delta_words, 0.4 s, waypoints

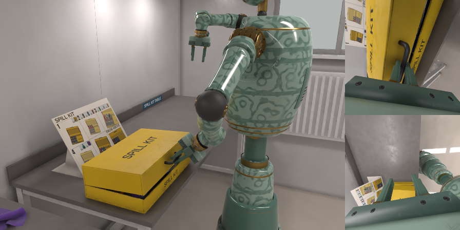R 137 191 1647, -9 100 4, 96 10 -26, 49. L 9 540 1128, -70 65 30, 59 76 -27, 12. Base. Camera 667, 0 30 96, 100 1 0

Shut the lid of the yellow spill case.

R left 1 tipaway 0 L left 3 down 7 near 1 tipnear 1 tipleft 1 close 3 B500500500
